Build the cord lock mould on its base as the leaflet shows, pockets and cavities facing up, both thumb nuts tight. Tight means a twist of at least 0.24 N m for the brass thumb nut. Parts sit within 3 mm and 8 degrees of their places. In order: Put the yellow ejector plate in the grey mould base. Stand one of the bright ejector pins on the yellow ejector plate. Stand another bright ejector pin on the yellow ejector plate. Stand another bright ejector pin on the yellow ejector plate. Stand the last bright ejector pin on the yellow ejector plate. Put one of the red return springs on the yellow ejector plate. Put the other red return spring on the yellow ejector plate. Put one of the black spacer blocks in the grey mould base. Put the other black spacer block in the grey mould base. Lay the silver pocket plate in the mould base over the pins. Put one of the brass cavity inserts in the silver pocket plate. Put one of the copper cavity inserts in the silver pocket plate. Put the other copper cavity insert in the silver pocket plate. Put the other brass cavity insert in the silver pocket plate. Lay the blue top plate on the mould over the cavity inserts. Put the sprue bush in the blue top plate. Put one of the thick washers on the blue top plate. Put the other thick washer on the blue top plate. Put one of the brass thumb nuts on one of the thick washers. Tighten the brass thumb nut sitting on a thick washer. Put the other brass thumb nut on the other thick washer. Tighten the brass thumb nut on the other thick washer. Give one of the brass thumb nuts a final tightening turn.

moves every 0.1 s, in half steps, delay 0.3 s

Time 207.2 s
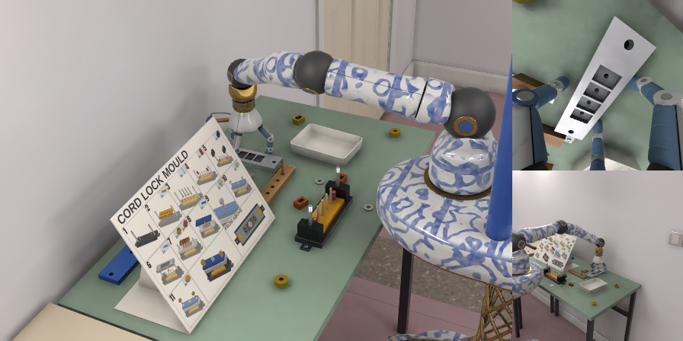C536 R477805690500600500545500589093t500446647i547528647m452528647e520711628

Rt500520498i487487497m516490498
Rt500523496i488486497m514487497
Ri490486497m512484497
Rt500522495m510483497
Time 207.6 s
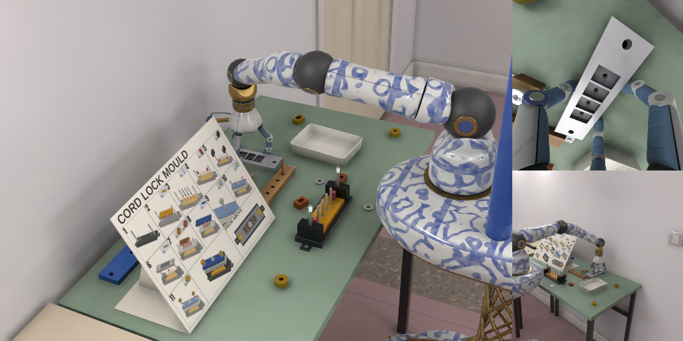C536 R477805690500600500545500589072t500458649i536524647m461526647e520711628

Ri491486497m509484497
Rm508484497
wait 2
R500492500
R501482498501498498500
R504462498501494498500
R509442495500490500500
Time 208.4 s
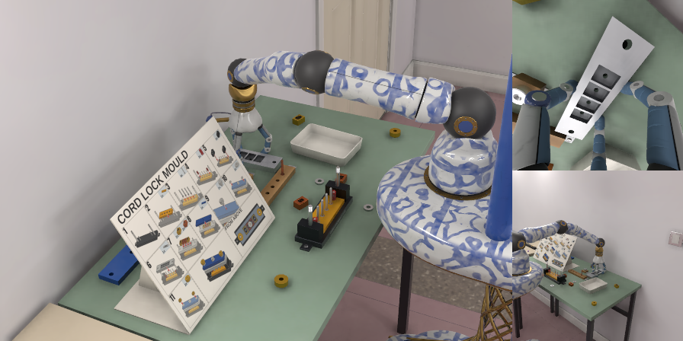C536 R477805690500600500545500589070t500459649i536525647m464526647e520711628

R520426488500482500500
R533420477500474500500
R549428467500466500500e513416451
R560440456500460500500
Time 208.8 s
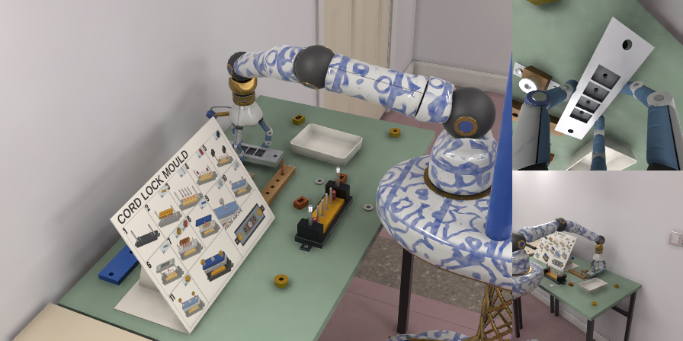C536 R478796689500600500540500592070t500459649i535525647m463525647e521702624

R564454448501456498500
R564464441500454497500
R560474433500452497500
R556480429498450499500
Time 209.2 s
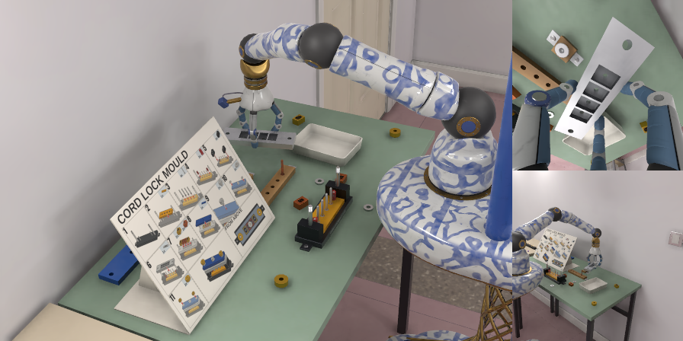C536 R487784683499600501519500598070t500459649i535525647m463525647e523688616

R550482427498450499500
R545484423500450497500
R537486420500448497500
R533488416498448499500e541458461
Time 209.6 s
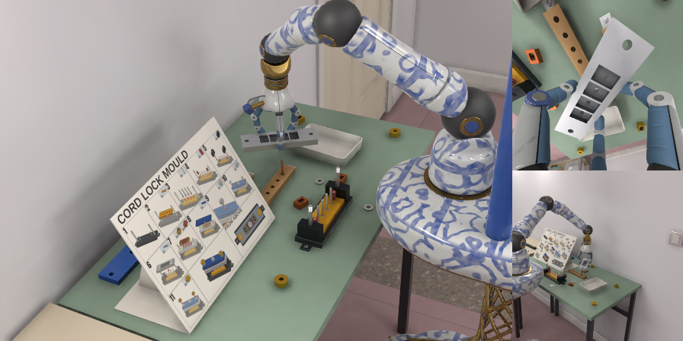C536 R500778669499600501483499599070t500459649i535525647m463525647e531671607

R525490416498448499500e540462462
R518490412500448497500e542466466
R510492416500450497500e539472470
R505492420498452499500e534478473
